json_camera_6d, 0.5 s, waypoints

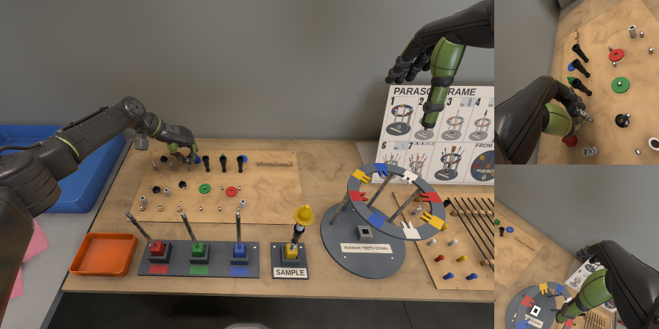R 252 -106 367, 0 66 75, 0 -75 66, 96, tips 15 -12 123, 21 106 124, 4 106 125, -13 107 122, -28 104 102. L -194 -16 759, 1 66 75, -95 24 -21, 3, tips 14 -38 124, 24 -59 126, 6 -52 124, -10 -41 57, -21 -41 52. Base. Head 0 49. Camera 618, 0 -66 -75
{"right": {"position": [0.252, -0.106, 0.367], "rotation": [-1.000, 0.000, -0.001, 0.000, -0.752, 0.660], "gripper": 0.096, "thumb": [0.015, -0.012, 0.123], "index": [0.021, 0.106, 0.124], "middle": [0.004, 0.106, 0.125], "ring": [-0.013, 0.107, 0.122], "little": [-0.028, 0.104, 0.102]}, "left": {"position": [-0.194, -0.016, 0.759], "rotation": [0.320, 0.709, -0.628, -0.947, 0.244, -0.208], "gripper": 0.003, "thumb": [0.014, -0.038, 0.124], "index": [0.024, -0.059, 0.126], "middle": [0.006, -0.052, 0.124], "ring": [-0.010, -0.041, 0.057], "little": [-0.021, -0.041, 0.052]}, "base": [0.000, 0.000, 0.000], "head": [-0.001, 0.850]}

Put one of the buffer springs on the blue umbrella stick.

{"right": {"position": [0.251, -0.106, 0.366], "rotation": [-1.000, 0.000, 0.000, 0.000, -0.752, 0.659], "gripper": 0.096, "thumb": [0.015, -0.012, 0.123], "index": [0.021, 0.106, 0.124], "middle": [0.004, 0.106, 0.125], "ring": [-0.013, 0.107, 0.122], "little": [-0.028, 0.104, 0.102]}, "left": {"position": [-0.149, -0.009, 0.670], "rotation": [0.219, 0.726, -0.651, -0.976, 0.165, -0.144], "gripper": 0.000, "thumb": [0.017, -0.048, 0.121], "index": [0.023, -0.050, 0.123], "middle": [0.006, -0.051, 0.124], "ring": [-0.010, -0.042, 0.057], "little": [-0.021, -0.042, 0.051]}, "base": [0.000, 0.000, 0.000], "head": [-0.002, 0.849]}
